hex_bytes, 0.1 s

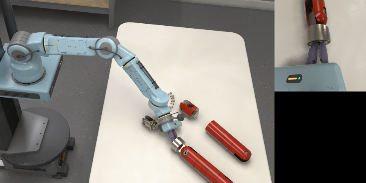R 244 1282 879, 39 48 -79, -66 -46 -60, 8. Base. Camera 1317, 5 74 67, 100 -6 0

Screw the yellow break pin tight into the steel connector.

8038008058477F2877DE6800800800
